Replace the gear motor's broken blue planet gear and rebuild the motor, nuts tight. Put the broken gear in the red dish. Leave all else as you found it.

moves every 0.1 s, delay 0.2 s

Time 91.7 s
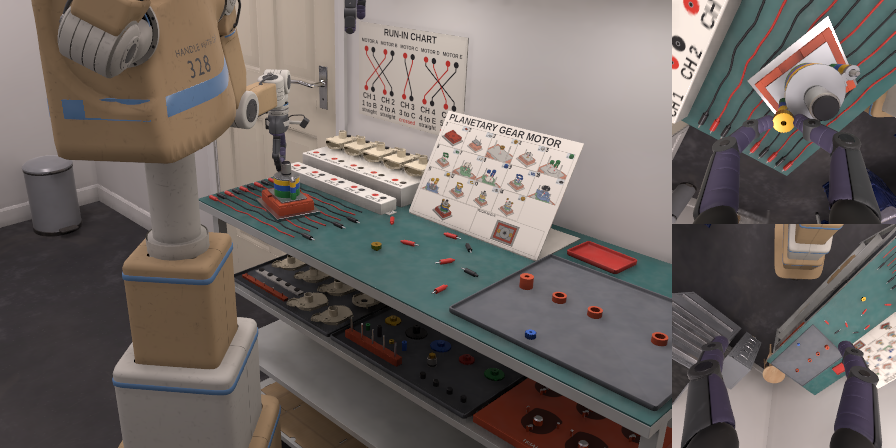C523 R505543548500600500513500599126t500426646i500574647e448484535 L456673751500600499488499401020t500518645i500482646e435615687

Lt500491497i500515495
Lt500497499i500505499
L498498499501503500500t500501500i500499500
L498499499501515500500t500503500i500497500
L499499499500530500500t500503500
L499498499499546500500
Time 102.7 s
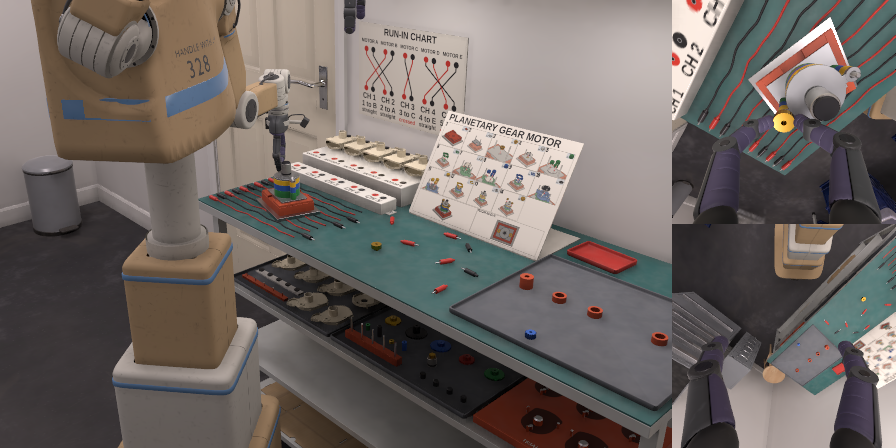C523 R505543548500600500513500599126t500426646i500574647e448484535 L456673751500600500488500401020t500518645i500482646e435615688

L499499499500515500500t500503500i500497500
L499499499500531500500t500503500
L499498499500546500500
L499498499500556500500
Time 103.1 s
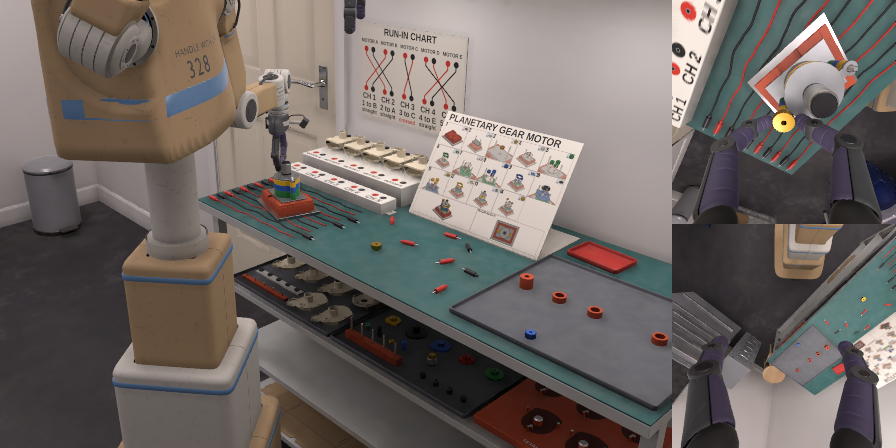C523 R505543548500600500513500599126t500426646i500574647e448484535 L456673751499600500475499403025t500521646i500479646e435615688

L499498499500560500500i500498500
L499498499500562500500t500501500
L499498499500561500500
L499499499500561500500t500501500
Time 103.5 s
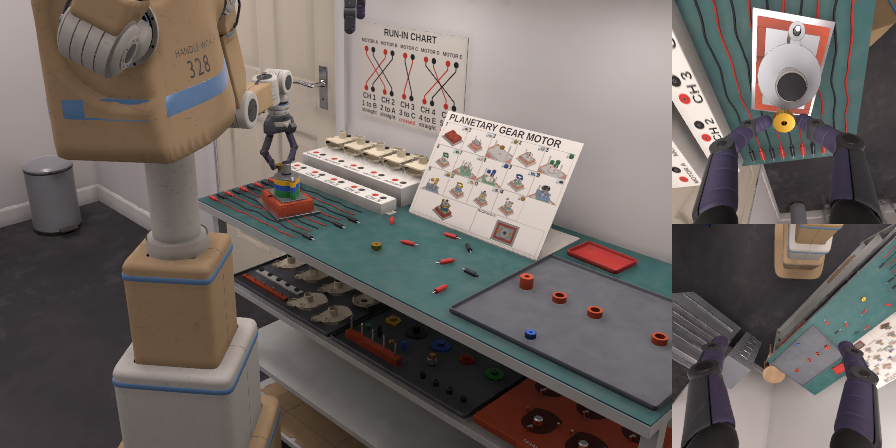C523 R505543548500600500513500599126t500426646i500574647e448484535 L456673751499600500412500452028t500522646i500478646e435615687

L499499500499560500500
L499498500499558500500
L499497499500537500500
L498498498500514500500
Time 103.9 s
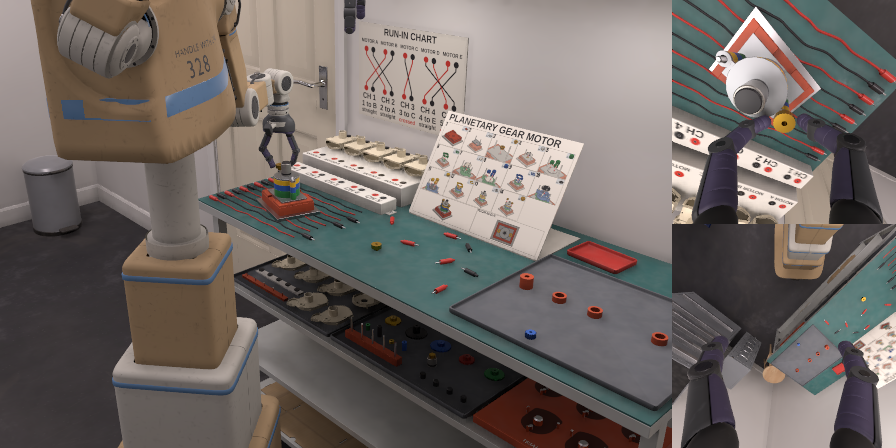C523 R505543548500600500513500599126t500426646i500574647e448484535 L456673752500600500407500537030t500523646i500477646e436615688

hold
hold
L499499499t500496500i500504500
L499499500500498499500
Lt500496500i500504500
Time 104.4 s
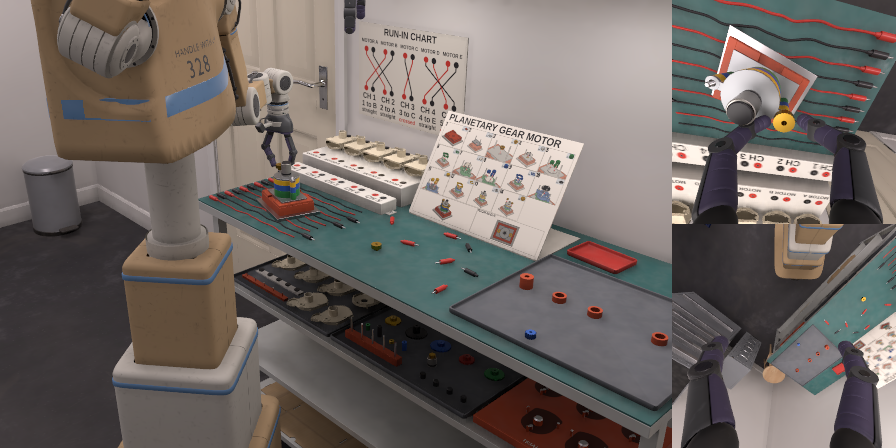C523 R505543548500600500513500599126t500426646i500574647e448484535 L456673751500600500418500557030t500523646i500477646e437614689

L499498499500496500500t500495499i500508498
L499498499500485500500t500486495i500522491
L499498499500471500500t500478490i500533483
L499498499500457500500t500480491i500529485
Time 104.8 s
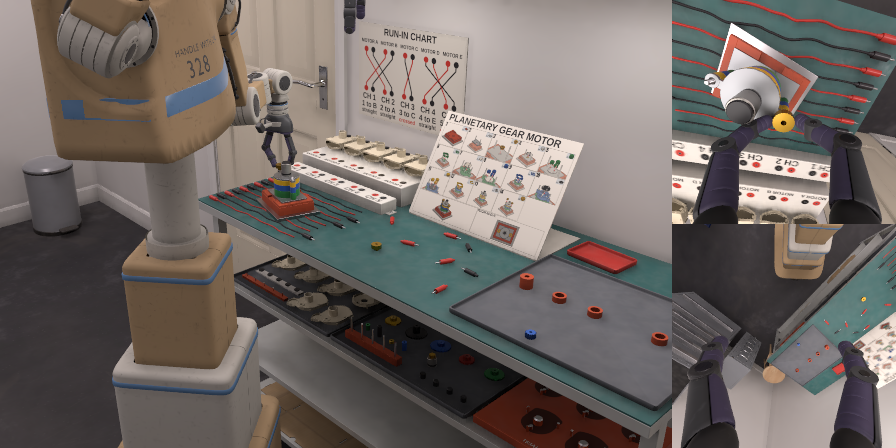C523 R505543548500600500513500599126t500426646i500574647e448484535 L456673752500600500416500554023t500520646i500480646e437614689

L499498499500446500500t500481492i500527487
L499498499500439500500t500483493i500525489
L499498499501439500500t500484494i500523490
L499498499501439500500t500485494i500522491
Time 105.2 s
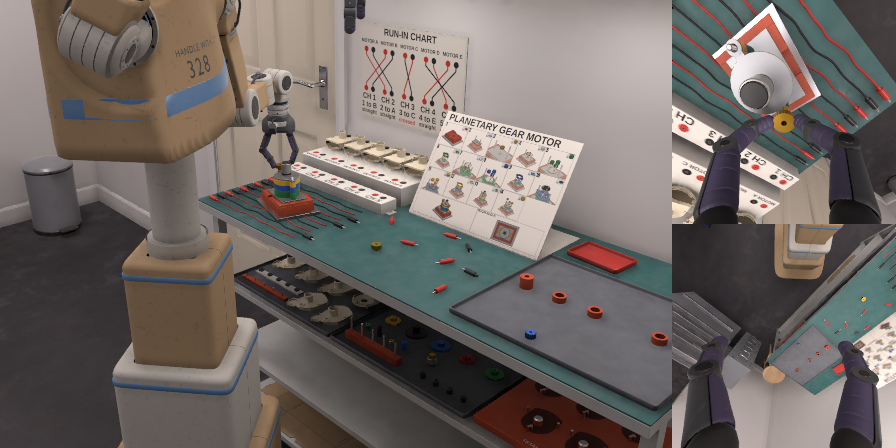C523 R505543548500600500513500599126t500426646i500574647e448484535 L456673751500600499400500499019t500518645i500482646e436615688

L499498499500438499500
L499498499500437499500t500486495i500521492
L499498499500443500500i500520492
L499498499500463500500
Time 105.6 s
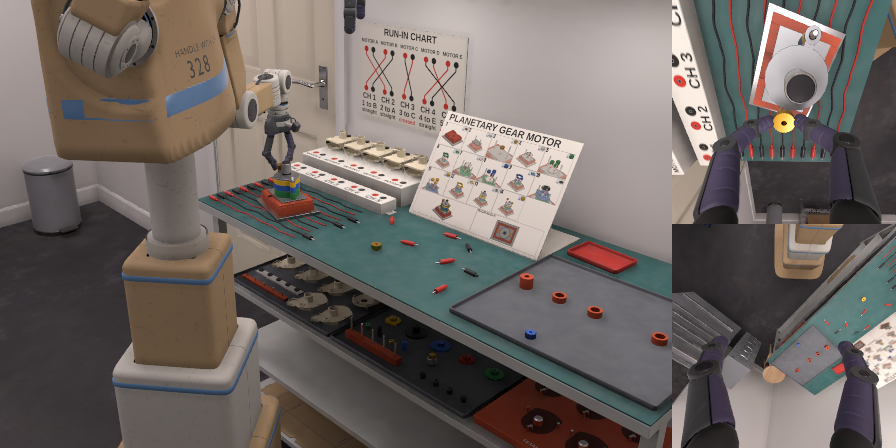C523 R505543548500600500513500599126t500426646i500574647e448484535 L456673751500600500438500422020t500518645i500482646e435615687

L499498499500486500500t500487495i500519492
Lt500488495i500518493
Lt500488496
Lt500491497i500513496
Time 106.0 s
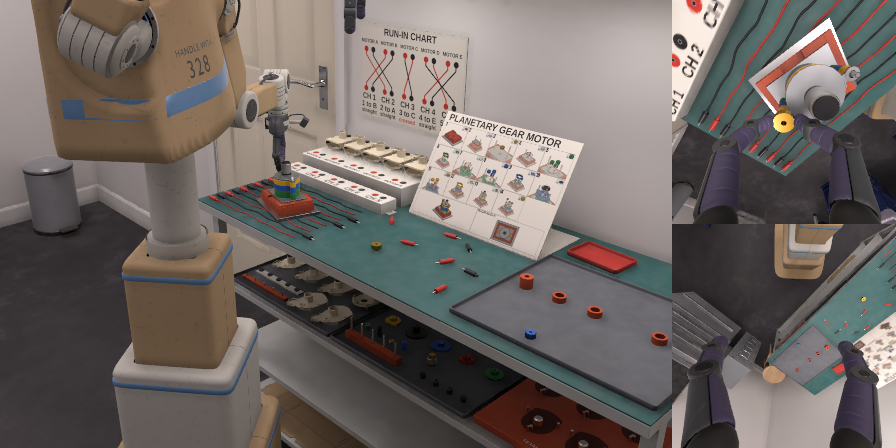C523 R505543548500600500513500599126t500426646i500574647e448484535 L456673751500600499488500401020t500518646i500482646e435615688

Lt500497499i500505499
L499499499500503500500t500501500i500499500
L499499499500515500500t500503500i500497500
L499499499500530500500t500503500
L499498499501546500500
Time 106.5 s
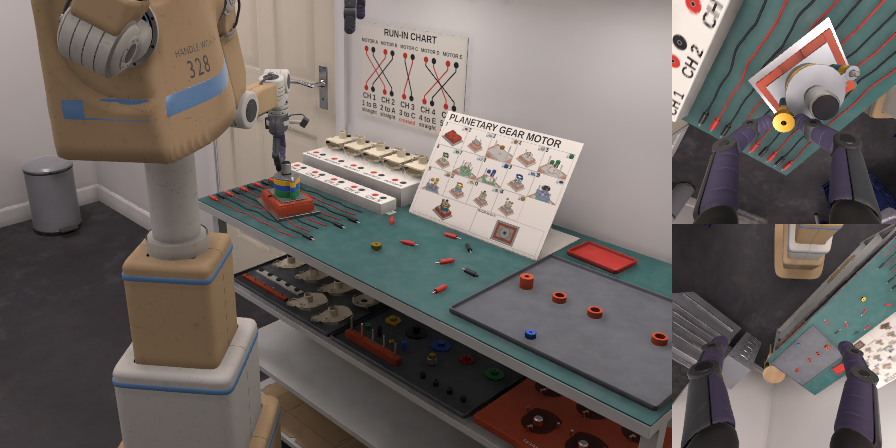C523 R505543548500600500513500599126t500426646i500574647e448484535 L456673751500600499485499401023t500520646i500480647e435615688

L499498499501556500500i500499500
L499498499500560500500t500501500i500499500
L499498499500561500500t500501500i500498500
L499498500500562500500t500501500
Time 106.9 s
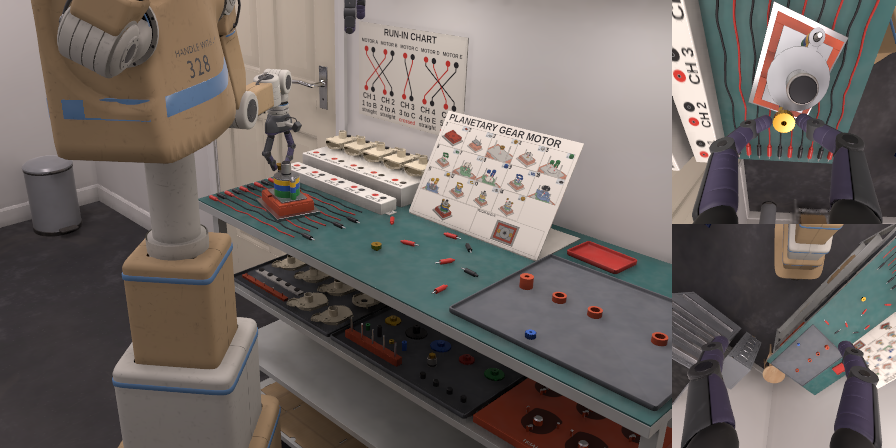C523 R505543548500600500513500599126t500426646i500574647e448484535 L456673751500600500425500433028t500523646i500478647e435615687

L499499500500562500500
L499499499500562500500
L499498499500558500500
L498497499500536500500
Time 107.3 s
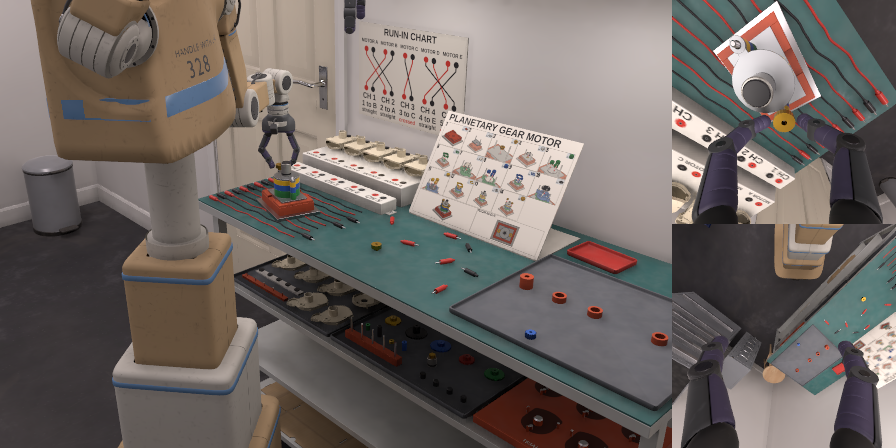C523 R505543548500600500513500599126t500426646i500574647e448484535 L456673752500600500401500517030t500524646i500477647e436615687

L498498499500514500500
hold
hold
L499498499499499500500t500495500i500505500
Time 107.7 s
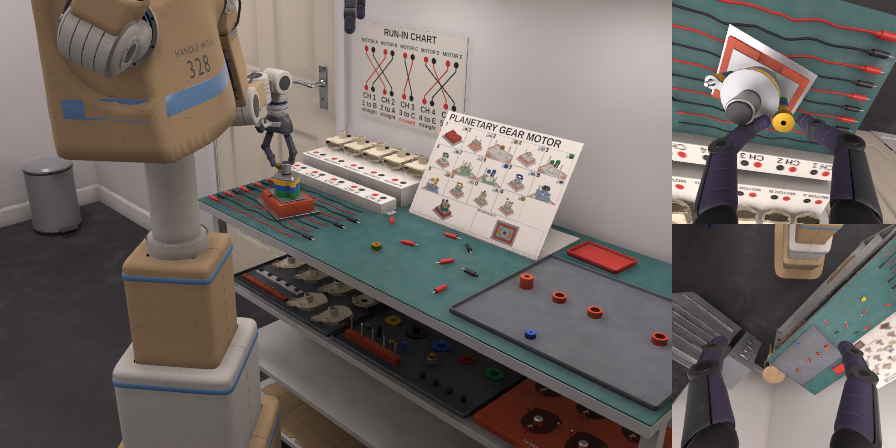C523 R505543548500600500513500599126t500426646i500574647e448484535 L456673752500600500418500557030t500524646i500476647e437614689

hold
L499498499500498500500t500499500i500501500
L499498499500496500500t500494498i500511497
L499498499500485500500t500485494i500523490
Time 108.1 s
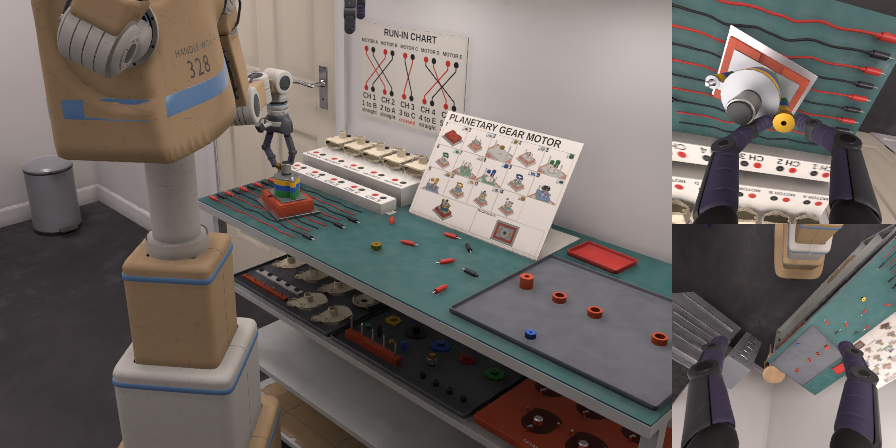C523 R505543548500600500513500599126t500426646i500574647e448484535 L456673751500600499418500557024t500520646i500480647e437614689

L499498499500472500500t500479491i500530485
L499498499500456500500t500482492i500526487
L499498499500445500500t500482493i500525489
L499498499501440500500t500483493
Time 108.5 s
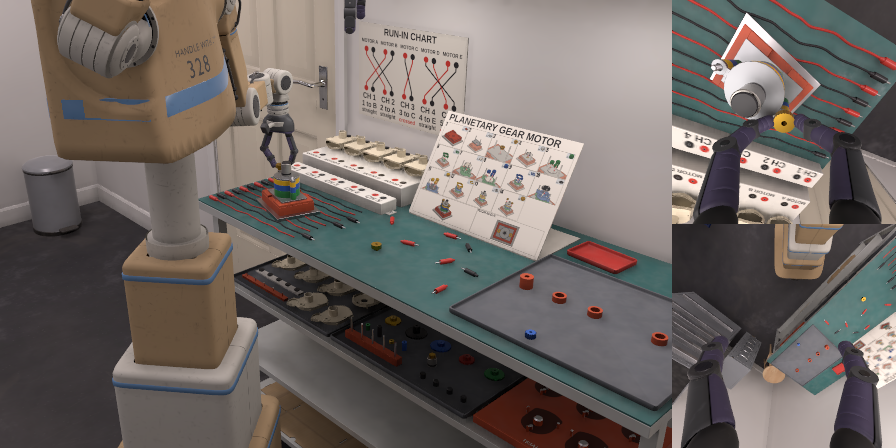C523 R505543548500600500513500599126t500426646i500574647e448484535 L456673751500600499405500530020t500519645i500482646e437615688

L499497499501438500500i500524490
L499498499500439500500t500484494
L499498500500438500500i500523490
L498498499500438500500t500485494
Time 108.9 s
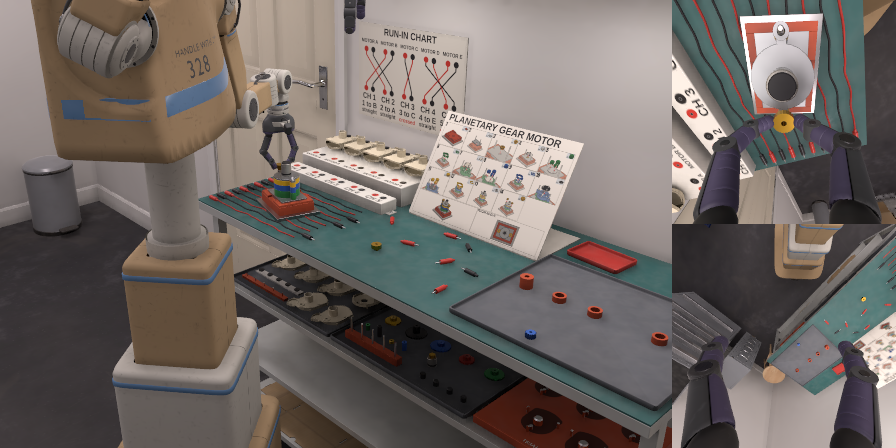C523 R505543548500600500513500599126t500426646i500574647e448484535 L456673751500600500410500457020t500518645i500482646e436615687

L498498499500444500500i500522491
L499498499500462500500t500486495i500521492
hold
Lt500487495i500520492
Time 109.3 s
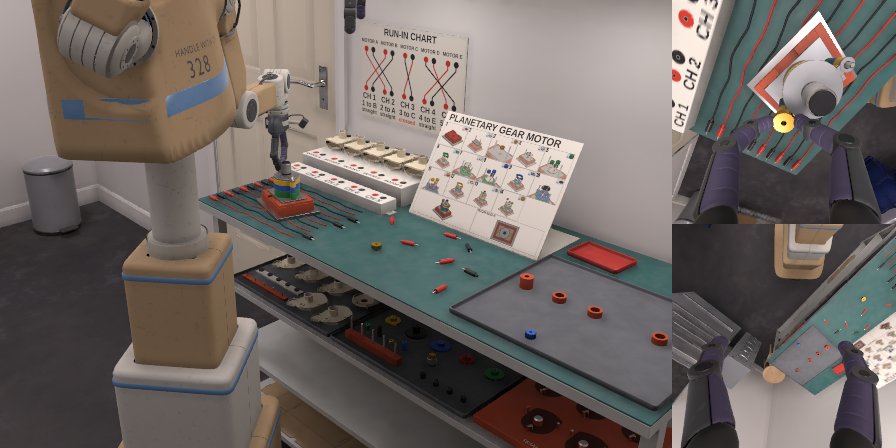C523 R505543548500600500513500599126t500426646i500574647e448484535 L456673751500600499475499403020t500518645i500482646e435615687

Li500519492
Lt500491497i500514495
Lt500497499i500505499
L499498499500503500500t500501500i500499500
L499498499500515500500t500503500i500497500
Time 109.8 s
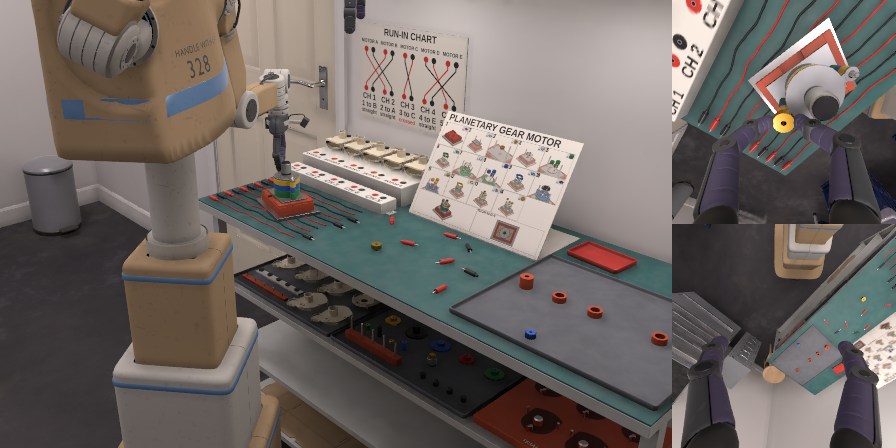C523 R505543548500600500513500599126t500426646i500574647e448484535 L456673751500600499488499401021t500519646i500481646e435615688

L499499499500530500500t500503500i500497500
L499499499500546500500
L499498499500556500500
L499498499500559500500t500501500i500499500
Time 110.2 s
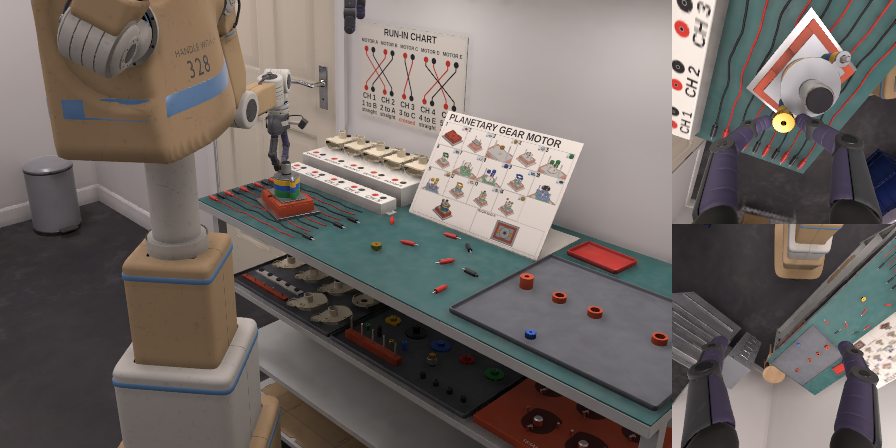C523 R505543548500600500513500599126t500426646i500574647e448484535 L456673751500600499458499409027t500522646i500478647e435615687

L499498499500562499500t500501500
L499498499500562499500t500501500i500499500
L499498500500562500500
L499499500500561500500
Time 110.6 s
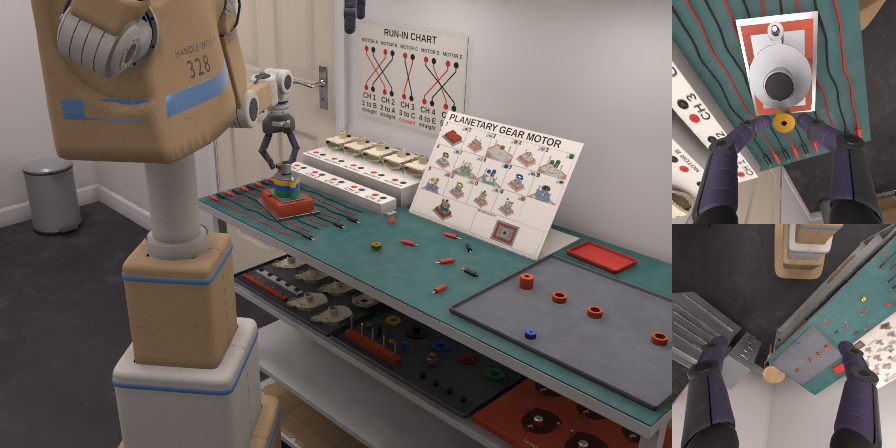C523 R505543548500600500513500599126t500426646i500574647e448484535 L456673751500600500404500473030t500523646i500477647e436615687

L498498499499558500500
L498498499500536500500
L499498499500513500500
hold
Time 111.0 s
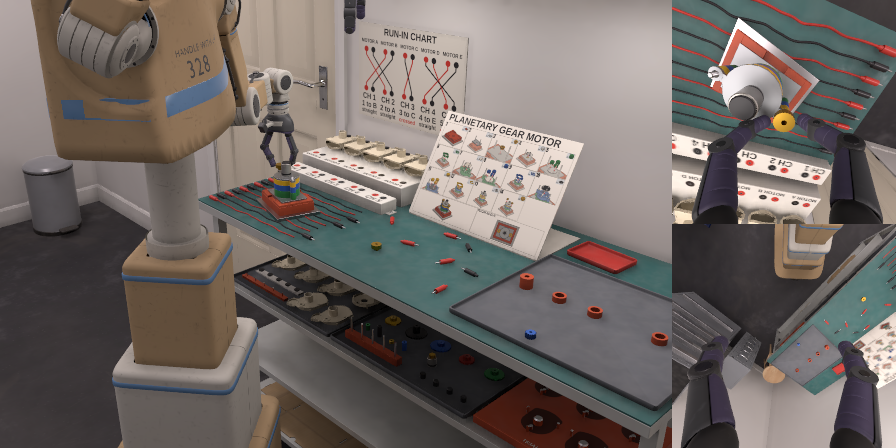C523 R505543548500600500513500599126t500426646i500574647e448484535 L456673751500600499415500553030t500524646i500477647e437614689

hold
Lt500496500i500505500
L498499499500499499500
L498499499500498499500t500498500i500502500
L499499499501496500500t500493498i500511496
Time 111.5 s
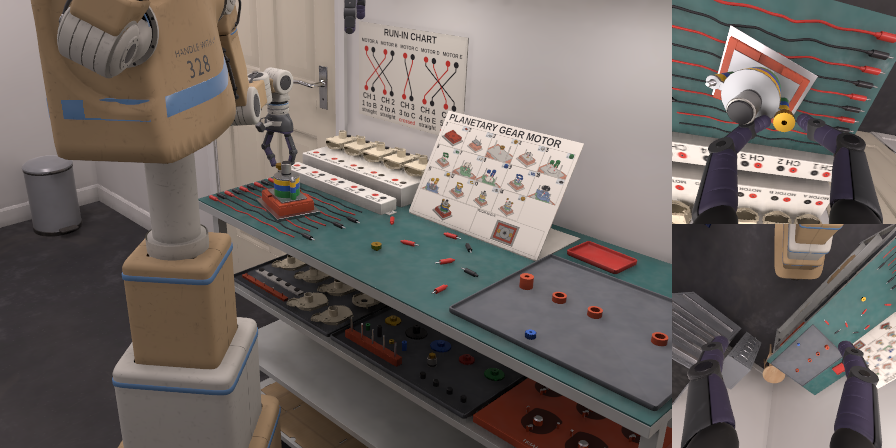C523 R505543548500600500513500599126t500426646i500574647e448484535 L456673751500600499418500557029t500523646i500477647e437614689

L499498499501485500500t500484494i500524490
L499498499500471500500t500478490i500532484
L499498499500456500500t500481491i500529486
L498498499500445500500t500482493i500527488
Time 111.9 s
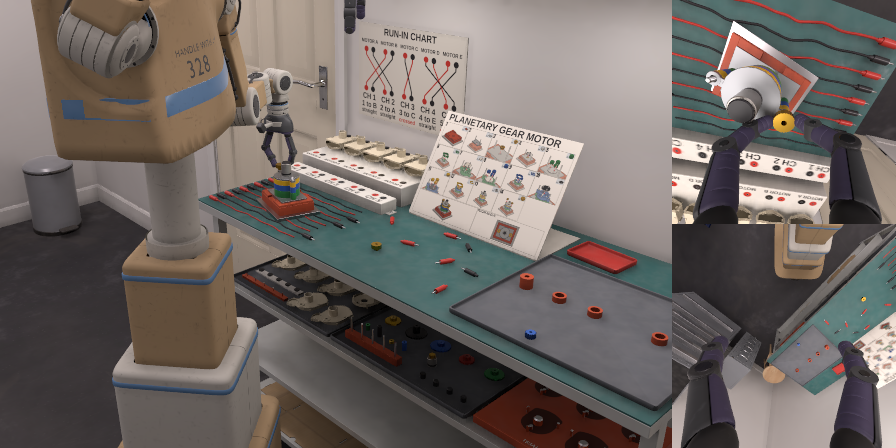C523 R505543548500600500513500599126t500426646i500574647e448484535 L456673751500600500413500549021t500519645i500482646e437615688

L498498499500439500500t500484493i500525489
L499498499500438500500t500485494i500524490
L499498499500439500500i500523490
L498498499501438500500t500486495i500522491
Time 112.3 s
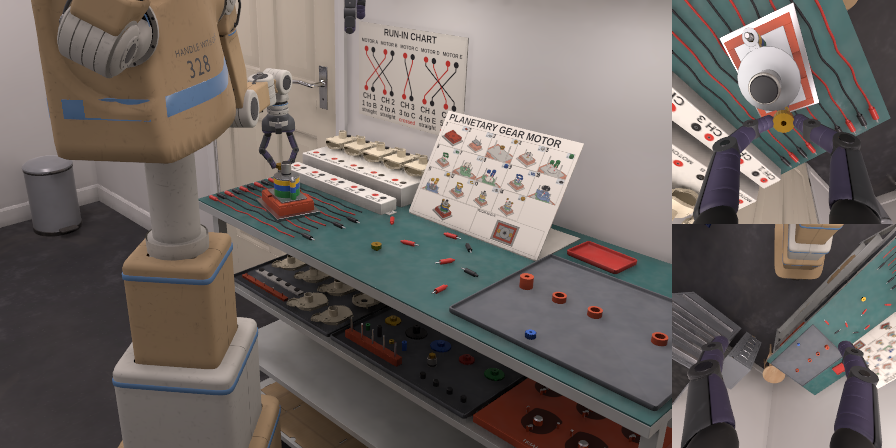C523 R505543548500600500513500599126t500426646i500574647e448484535 L456673751500600500403500477020t500518645i500482646e436615687

L498498499501438500500i500521492
L498498499500443499500t500487495
L498498499500463499500t500488495i500520492
L499498499500486500500t500489496i500518493
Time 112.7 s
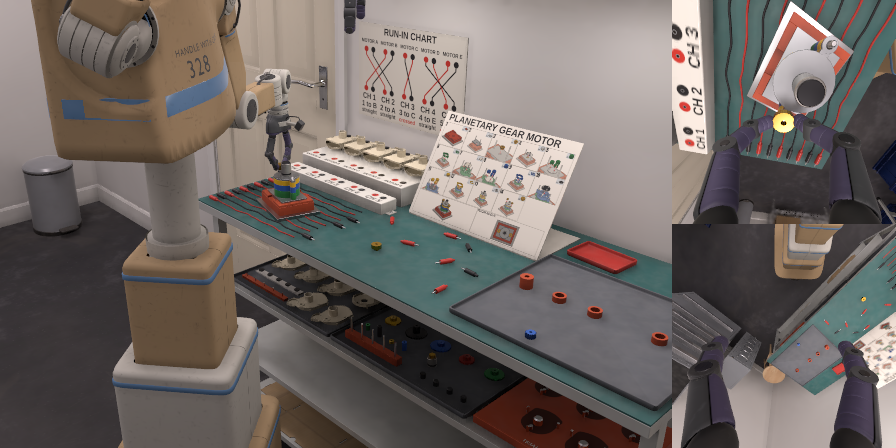C523 R505543548500600500513500599126t500426646i500574647e448484535 L456673751500600500456500410020t500518645i500482646e435615687

hold
Li500517493
Lt500492497i500513495
Lt500497499i500505499
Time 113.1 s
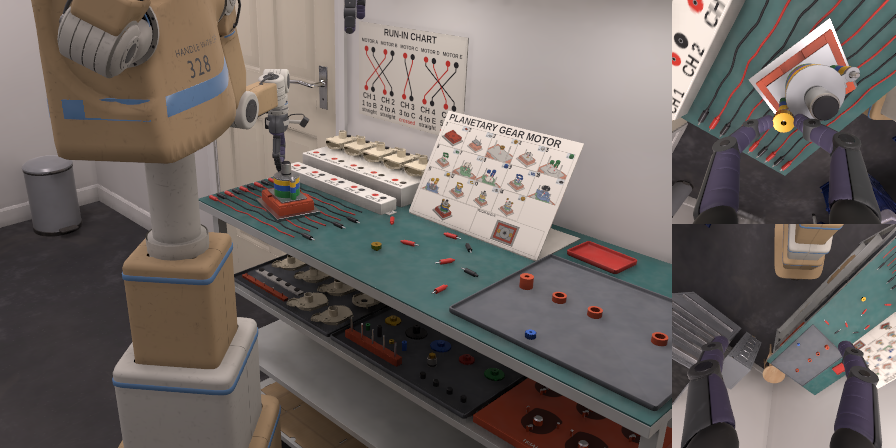C523 R505543548500600500513500599126t500426646i500574647e448484535 L456673751500600500488500401020t500518645i500482646e435615687

L499499499500503500500t500501500i500499500
L499499499500515500500t500503500i500497500
L499498499500530500500t500503500i500497500
L499498499500546500500
L499498499500556500500
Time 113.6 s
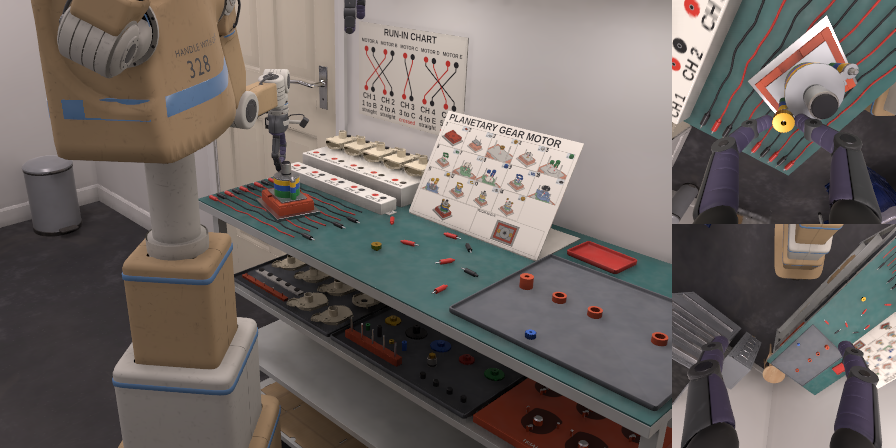C523 R505543548500600500513500599126t500426646i500574647e448484535 L456673751500600500480500402024t500520646i500479647e435615687

L499499499500561500500t500501500i500499500
L499499499500562500500t500501500
L499498500500561500500t500501500
L499498500500561500500
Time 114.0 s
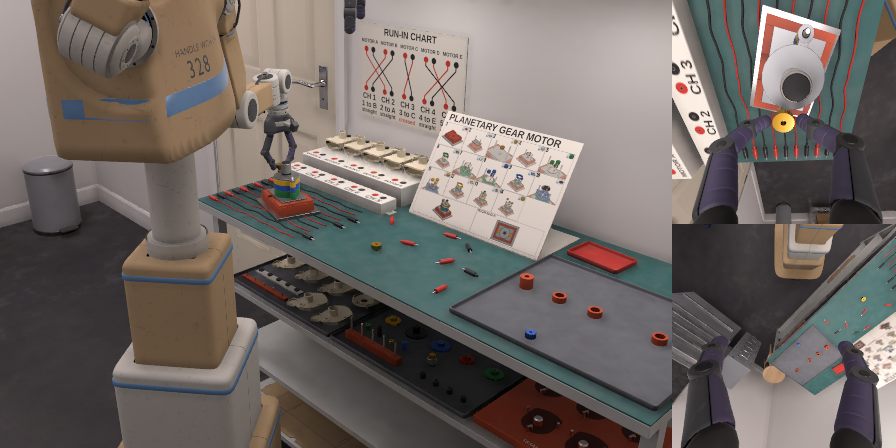C523 R505543548500600500513500599126t500426646i500574647e448484535 L456673751500600500418500443028t500523646i500477647e435615687

L499498499500562500500t500501500
L499498499500558500500
L499498499500536500500
hold
